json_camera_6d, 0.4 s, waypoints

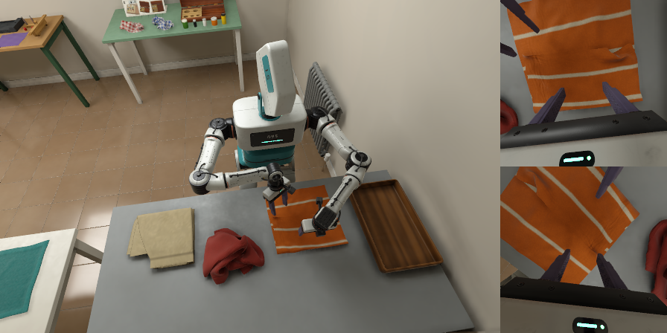R 142 201 1179, 17 69 70, -76 54 -36, 66. L 279 296 1104, 3 44 90, 99 -13 3, 93. Base. Camera 1143, -4 -57 -82
{"right": {"position": [0.142, 0.201, 1.179], "rotation": [0.630, 0.472, -0.617, -0.759, 0.543, -0.360], "gripper": 0.066}, "left": {"position": [0.279, 0.296, 1.104], "rotation": [-0.128, -0.891, 0.436, 0.991, -0.126, 0.033], "gripper": 0.093}, "base": [0.000, 0.000, 0.000]}

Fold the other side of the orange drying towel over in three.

{"right": {"position": [0.128, 0.188, 1.181], "rotation": [0.868, 0.266, -0.418, -0.467, 0.721, -0.512], "gripper": 0.062}, "left": {"position": [0.308, 0.259, 1.122], "rotation": [-0.133, -0.887, 0.443, 0.991, -0.131, 0.036], "gripper": 0.085}, "base": [0.000, 0.000, 0.000]}
